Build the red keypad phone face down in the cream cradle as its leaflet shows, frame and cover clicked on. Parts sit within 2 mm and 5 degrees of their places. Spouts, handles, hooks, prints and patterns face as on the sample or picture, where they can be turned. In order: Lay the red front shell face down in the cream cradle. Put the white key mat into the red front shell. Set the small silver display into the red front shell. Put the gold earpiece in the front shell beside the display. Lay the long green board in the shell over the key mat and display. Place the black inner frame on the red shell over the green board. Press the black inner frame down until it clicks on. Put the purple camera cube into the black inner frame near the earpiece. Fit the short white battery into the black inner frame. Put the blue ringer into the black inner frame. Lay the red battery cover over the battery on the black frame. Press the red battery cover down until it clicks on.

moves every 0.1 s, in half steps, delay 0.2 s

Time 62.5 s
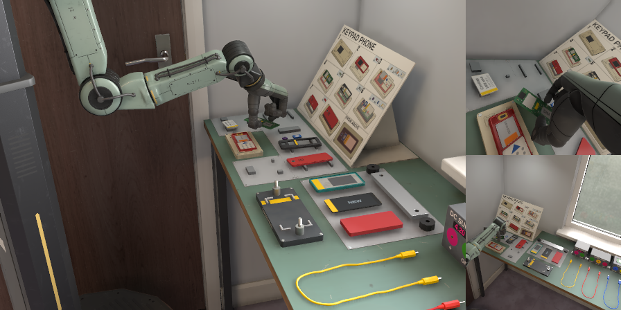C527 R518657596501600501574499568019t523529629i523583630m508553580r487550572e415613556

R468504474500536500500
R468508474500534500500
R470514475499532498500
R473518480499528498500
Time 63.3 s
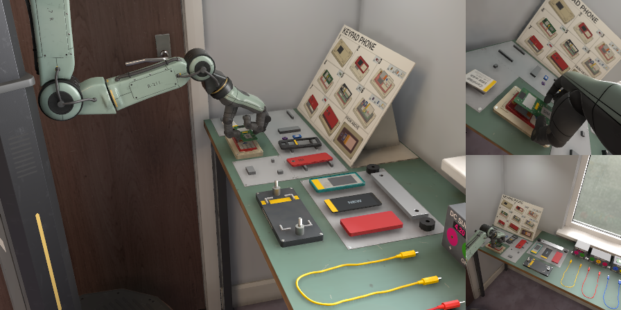C527 R505661585501600500597499524019t523529629i523583630m508553580r487550572e393613551

hold
hold
R500502500
R498504501
R499506503
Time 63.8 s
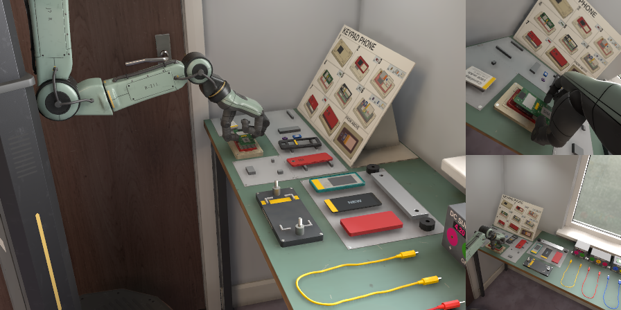C527 R504663585501600500598499521019t523529629i523583630m508553580r487550572e392613550

R499508503
R499508503
R497508504498500501500
R498506501
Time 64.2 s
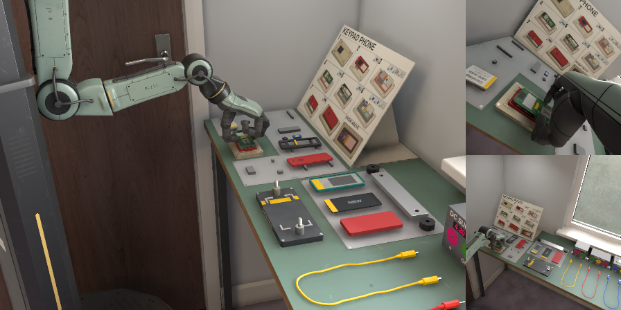C527 R504665585501600500598499521019t523529629i523583630m508553580r487550572e392613550

R498504501
hold
hold
hold
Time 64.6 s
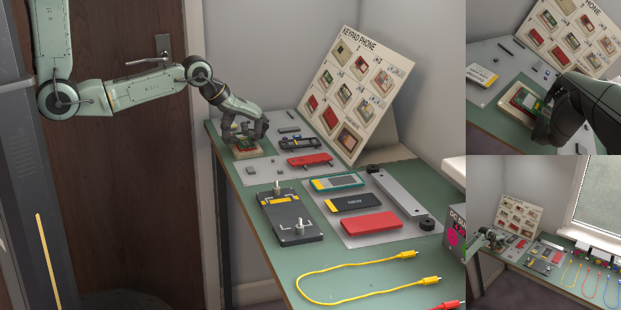C527 R503666585501600499598500521019t523529629i523583630m508553580r487550572e392613550

hold
R503500501500498500500
hold
hold
hold
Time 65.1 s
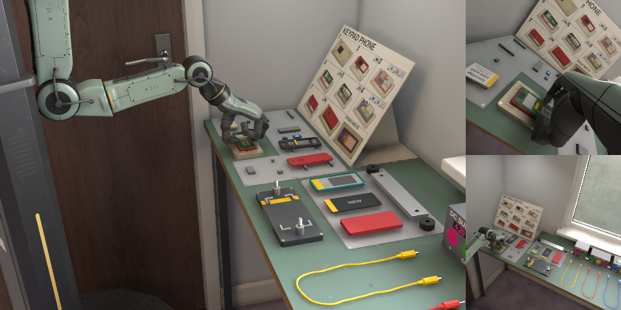C527 R504666586501600499598499522020t523529629i523583630m508553580r487550572e392613550

hold
Rt499501500i500498500
Rt500499500i500499500
Ri500501500
hold
Rt500499500i500502500
Rt500498500i500502500
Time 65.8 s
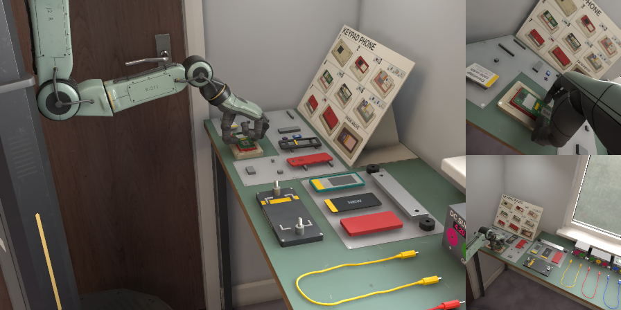C527 R504666585501600499597499522020t523528629i523583630m508553580r487550572e392613550

Rt500498500i499503500
Rt500498500m500500502r500499502
Rm500499506r500499505
Rm500500507r500499506
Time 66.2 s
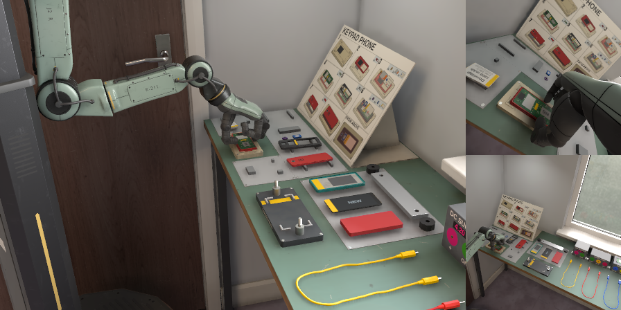C527 R504666585501600499597499522023t523527629i523585630m508553580r487550572e392613550

Rm500500506r500499505
hold
Rm500500502r500500502
R500494500t499497501i499504501
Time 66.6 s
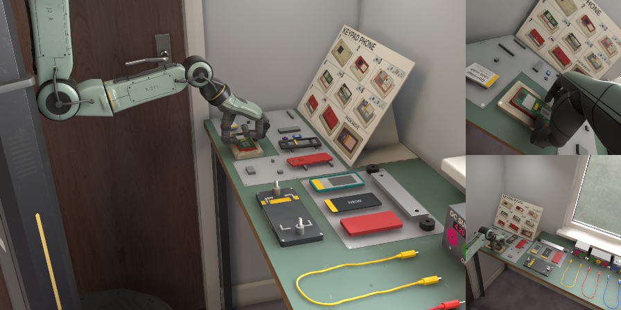C527 R504666585501600499597500522025t522526629i522586630m508552586r487549577e392613550

R500484500t499496501
R500474500500498500500
R503470501500496500500i500501501
R509470500500490500500
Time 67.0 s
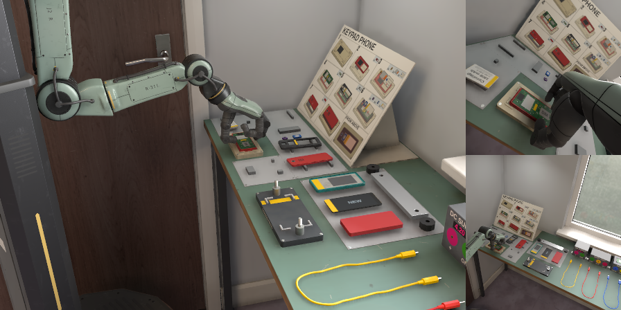C527 R504664585501600499598499522029t522523630i522590631m508553589r487549579e392613550

R518478499500482500500
R527486499500474500500
R531494499500466500500
R533498498501464502500
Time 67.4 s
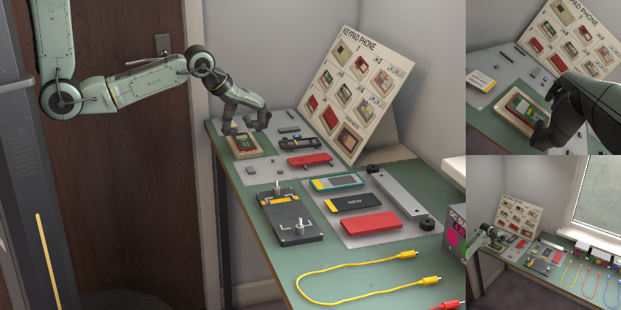C527 R505658585501600499595499530031t522522630i522591632m508553589r487549579e395613551

R533500498501464502500
R533500498500462500500
R534500500500462500500
R534498500500464500500
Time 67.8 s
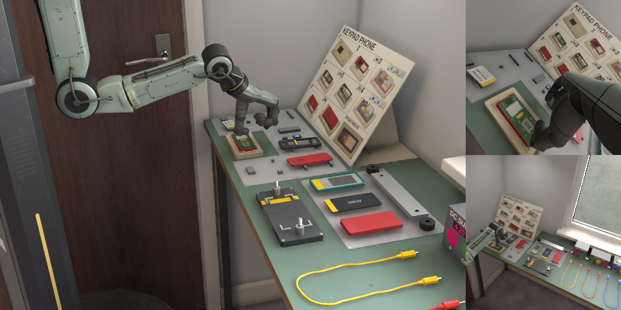C527 R513658585501600500584500554031t522522630i522591632m508553589r487549579e405614554

R533498498500464500500
R533500498500464500500
R533500498500464500500
R534500500501464502500
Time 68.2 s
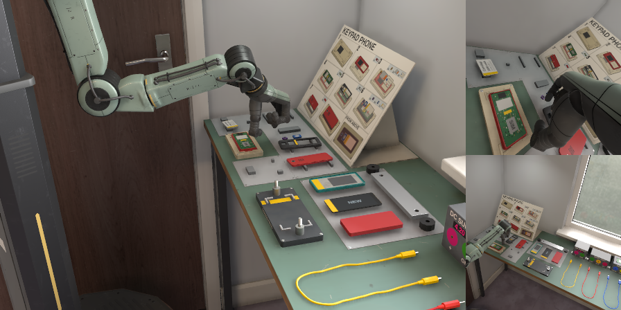C527 R520658585501600500565500576031t522522630i522591632m508553589r487549579e419613555

R536500499501464502500
R534498500500464500500
R533498498500464500500
R533500498500464500500
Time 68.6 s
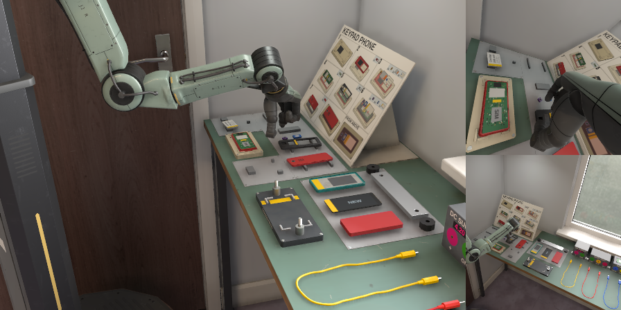C527 R528658585500600500541500591031t522522630i522591632m508553589r487549579e434609554

R533500498500464500500
R534504500498464501500
R531510499498466501500
R527512499500472500500
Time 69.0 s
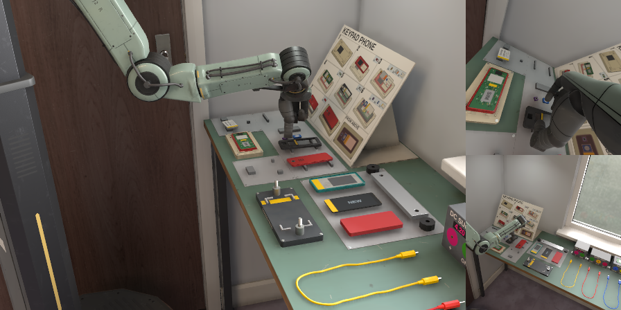C527 R535658584501600500514500599031t522522630i522591632m508553589r487549579e450603554

R520514498500480500500
R512512500500486500500
R504508500
R503504501
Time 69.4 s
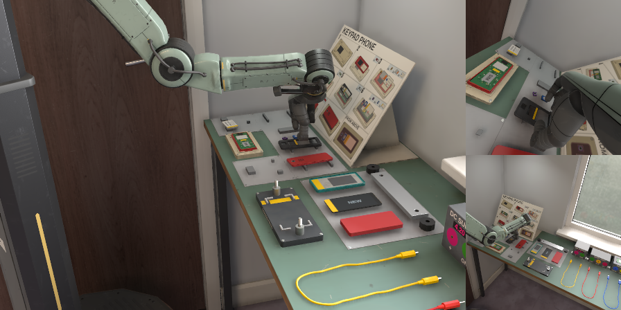C527 R541661584500600500492500600031t522522630i522591632m508553589r487549579e463595554

R500502500
hold
hold
R500504500
R498510501500498500500
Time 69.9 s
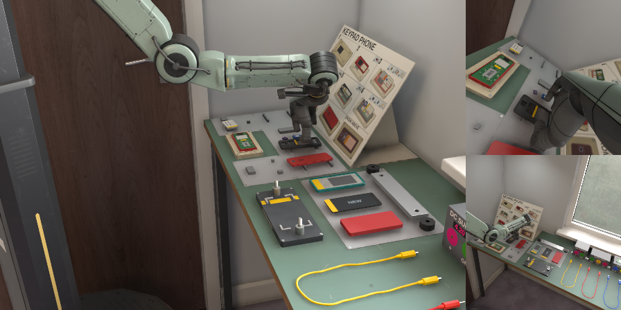C527 R542662584500600500489500599031t522522630i522591632m508553589r487549579e465594554

R497516499
R496518500
R497518499
R497516499
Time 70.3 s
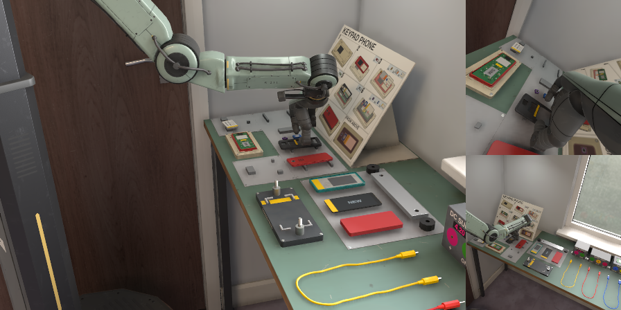C527 R541663584500600500488500599031t522522630i522591632m508553589r487549579e465594554

R497510499
R498506501
R500504500
hold
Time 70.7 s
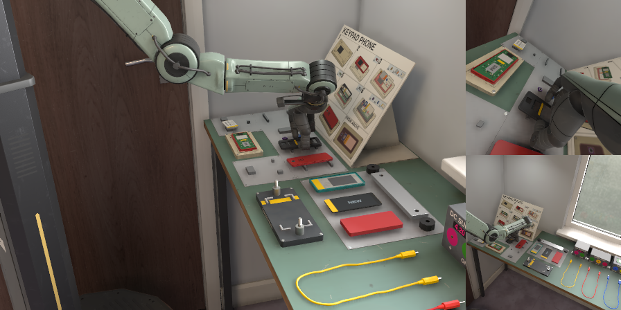C527 R541667584500600500488500599031t522522630i522591632m508553589r487549579e465594554

hold
hold
Rt500504499i500497499
Rt501505499i501495499
hold
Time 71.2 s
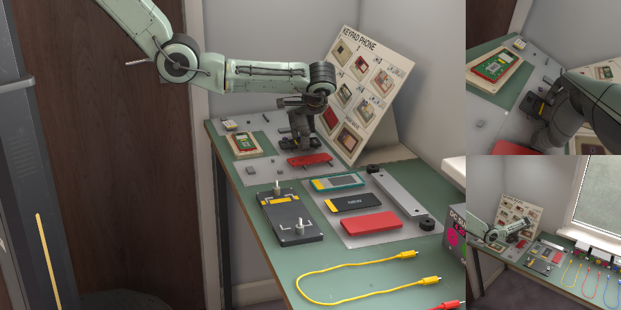C527 R541668584500600500488500599031t522522630i522591632m508553589r487549579e465594554

Rt500499501i500501500
Rt500501500i500500499m500500498r500500498
Rm500500496r500500496
Rt500503499i500497499
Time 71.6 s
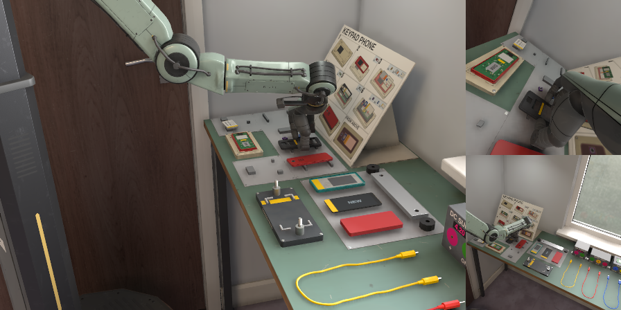C527 R541668584500600500488500599027t522524629i522588631m508553589r487549579e465594554

Rt500504499i500496499m500500496r500500496
Rm500500496r500500497
Rm500500496r500501497
Rm500500497r500501498
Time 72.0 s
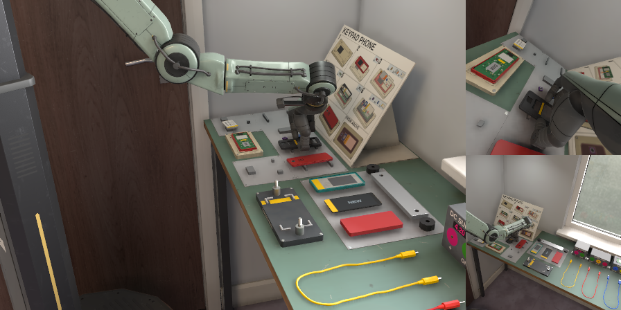C527 R541668584500600500488500599026t522525629i522588630m508553584r487549574e465594554

R498494501r500501498
R498484501
R498472501
R498464501500502500500
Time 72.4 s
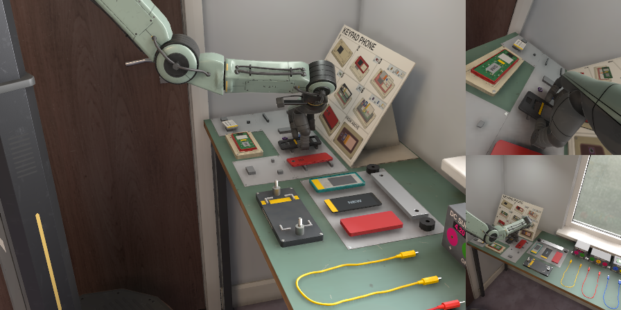C527 R541667584500600500488500599026t522525629i522588630m508553581r487550572e465594554

R496464500500508500500
R487470501500514500500
R476482502500524500500
R471492505500532500500
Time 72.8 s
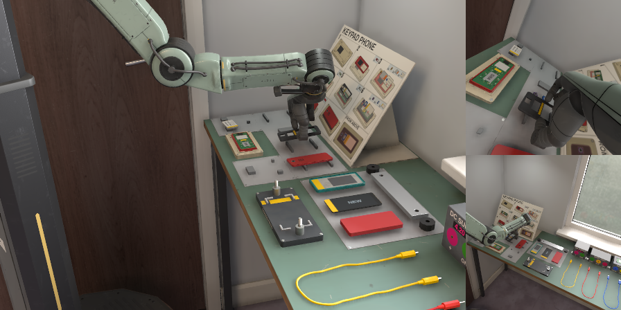C527 R540659584500600500493500600026t522525629i522588630m508553580r487550571e462596554

R466498505500536500500
R466500505500538500500
R465502503500538500500
R466500505500538500500
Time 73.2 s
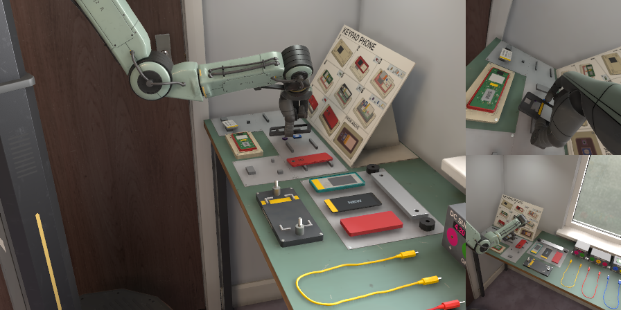C527 R533657585500600500517500598026t522525629i522588630m508553580r487550571e449604554

R464500506500538500500
R464500506500538500500
R463502504500538500500
R465502503500538500500
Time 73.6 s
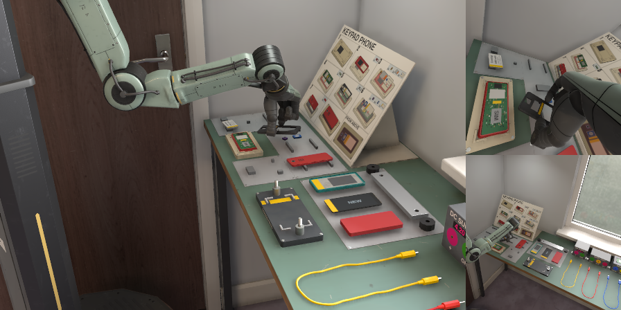C527 R525657586500600500546500589026t522525629i522588630m508553580r487550571e433610554

R466502505500538500500
R466500505500536500500
R466500505500536500500
R466500505500538500500
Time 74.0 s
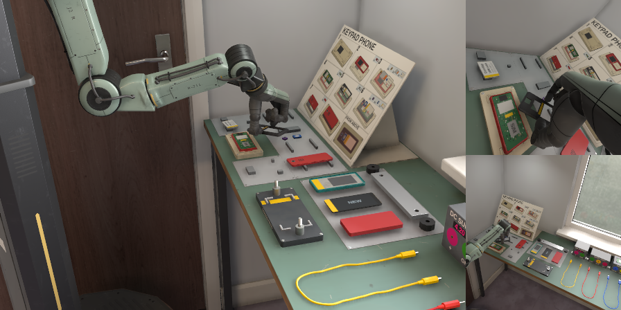C527 R518658587500600500570500572026t522525629i522588630m508553580r487550571e417613555

R463502504500538500500
R465504503500538500500
R466508505500538500500
R469512506500536500500
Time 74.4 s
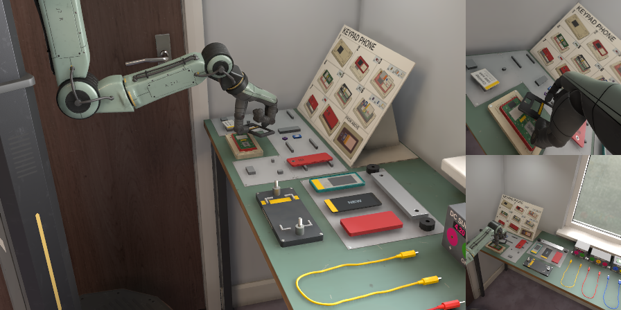C527 R511658588500600500586500552026t522525629i522588630m508553580r487550571e404614554

R472516504500530500500
R479518503500522500500
R488516502500514500500
R496510500
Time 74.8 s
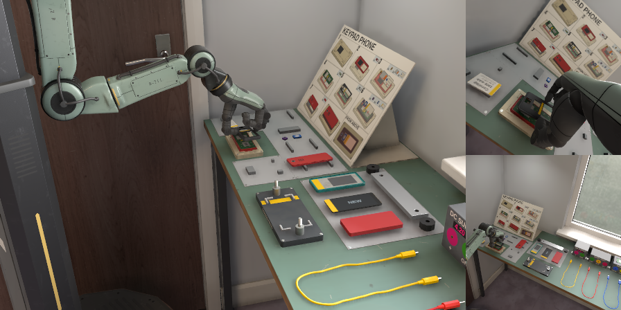C527 R504661589500600500597500525026t522525629i522588630m508553580r487550571e395613551

R498506501500502500500
hold
hold
hold
